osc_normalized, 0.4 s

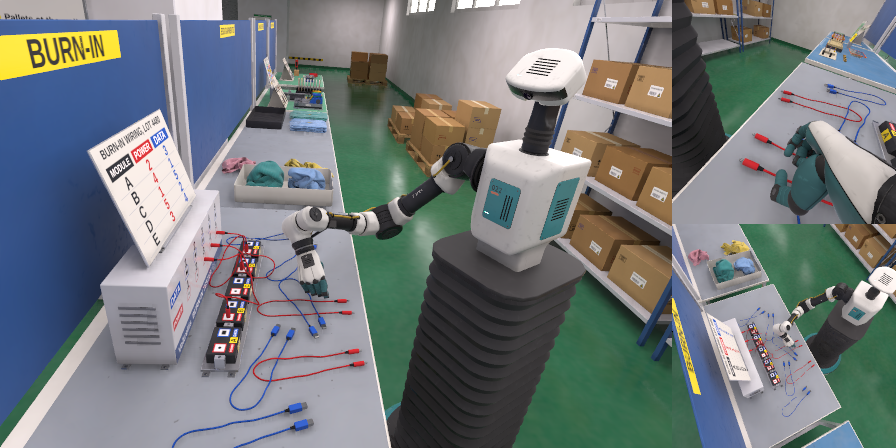R 382 -288 891, -36 16 -92, 43 90 -1, 11, tips 17 29 106, 18 65 108, 7 44 74, -10 40 66, -21 39 59. Base. Camera 945 538 1619, -51 -73 -44, -84 54 8

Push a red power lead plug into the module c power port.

[-0.061, 0.016, -0.045, 0.094, 0.156, -0.010, 0.78, 0.000, 0.000, 0.000, 0.000, 0.000, 0.000, 0.000, 0.000, 0.000, 0.000, 0.000, 0.000, 0.000, 0.000, 0.000, 0.000, 0.000, 0.000]
